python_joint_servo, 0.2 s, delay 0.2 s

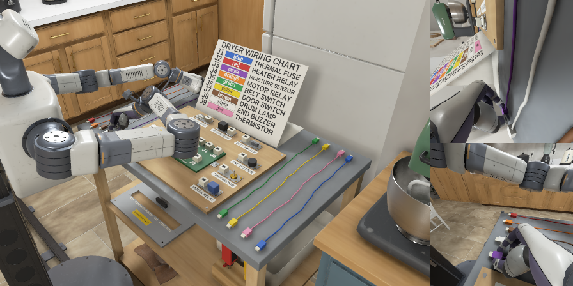R joints 79 9 -92 90 128 -63 -18, 316 133 14, -63 -11 -77, -18 98 0, 5, tips 15 30 124, 16 57 126, 6 44 67, -10 41 59, -21 40 54. L joints 63 36 -58 67 80 -34 -85, 790 217 12, 80 12 -59, -15 99 0, 3, tips 15 -33 124, 16 -58 125, 6 -44 66, -9 -41 58, -21 -41 53. Torso joints 602. Base. Camera -27 -1065 789, 46 68 -57, 82 -57 -2
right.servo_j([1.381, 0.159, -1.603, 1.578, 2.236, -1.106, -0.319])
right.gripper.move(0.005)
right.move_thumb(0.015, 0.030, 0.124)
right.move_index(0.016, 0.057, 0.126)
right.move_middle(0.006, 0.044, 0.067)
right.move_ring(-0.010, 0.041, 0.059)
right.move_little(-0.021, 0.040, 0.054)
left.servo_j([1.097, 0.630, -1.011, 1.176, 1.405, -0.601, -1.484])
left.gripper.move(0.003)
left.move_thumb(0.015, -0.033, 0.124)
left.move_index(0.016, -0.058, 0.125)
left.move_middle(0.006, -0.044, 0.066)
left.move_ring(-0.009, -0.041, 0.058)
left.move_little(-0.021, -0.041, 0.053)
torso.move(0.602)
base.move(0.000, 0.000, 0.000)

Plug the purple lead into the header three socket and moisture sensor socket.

right.servo_j([1.391, 0.160, -1.595, 1.581, 2.242, -1.112, -0.310])
right.gripper.move(0.000)
right.move_thumb(0.015, 0.037, 0.123)
right.move_index(0.017, 0.050, 0.124)
right.move_little(-0.020, 0.040, 0.054)
left.servo_j([1.104, 0.635, -1.011, 1.186, 1.399, -0.610, -1.470])
left.gripper.move(0.000)
left.move_thumb(0.016, -0.047, 0.120)
left.move_index(0.018, -0.046, 0.121)
left.move_middle(0.006, -0.044, 0.063)
left.move_ring(-0.010, -0.042, 0.057)
left.move_little(-0.021, -0.041, 0.051)
